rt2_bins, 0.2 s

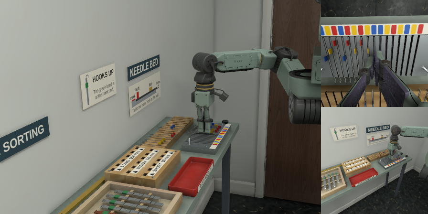R 581 -69 46, 0 0 -100, 2 100 0, 1. Base. Camera 220 1232 523, 37 -89 -28, -93 -37 -3

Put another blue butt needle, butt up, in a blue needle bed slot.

0 128 128 126 128 128 128 255 128 128 128
